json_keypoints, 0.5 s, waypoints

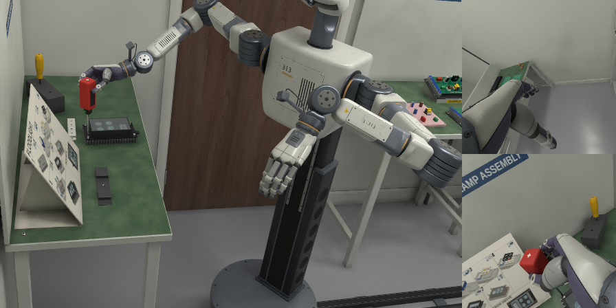R 403 -656 228, 88 23 -42, 26 -97 1, 36, tips 14 22 124, 20 73 125, 4 73 125, -13 73 122, -28 71 109. L 524 218 376, 0 0 -100, -100 0 0, 96, tips 15 12 123, 21 -106 124, 4 -106 125, -13 -107 122, -28 -104 102. Base. Camera 1523 749 1130, -70 -48 -53, -63 76 14
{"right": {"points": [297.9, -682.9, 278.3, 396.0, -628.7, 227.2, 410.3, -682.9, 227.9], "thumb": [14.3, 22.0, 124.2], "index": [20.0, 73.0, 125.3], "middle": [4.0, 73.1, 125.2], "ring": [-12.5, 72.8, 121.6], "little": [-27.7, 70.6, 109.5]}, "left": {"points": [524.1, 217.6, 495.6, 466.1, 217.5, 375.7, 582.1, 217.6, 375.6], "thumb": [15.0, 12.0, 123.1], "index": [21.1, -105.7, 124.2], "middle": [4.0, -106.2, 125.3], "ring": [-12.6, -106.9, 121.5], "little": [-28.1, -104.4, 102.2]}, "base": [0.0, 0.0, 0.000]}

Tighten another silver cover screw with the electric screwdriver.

{"right": {"points": [297.5, -682.8, 268.5, 397.4, -635.7, 217.5, 408.0, -675.3, 218.0], "thumb": [17.2, 54.1, 114.1], "index": [19.9, 54.0, 120.3], "middle": [4.5, 63.1, 122.2], "ring": [-11.7, 68.9, 121.0], "little": [-27.7, 70.5, 109.4]}, "left": {"points": [524.2, 217.8, 495.5, 466.2, 217.8, 375.6, 582.2, 217.9, 375.5]}}
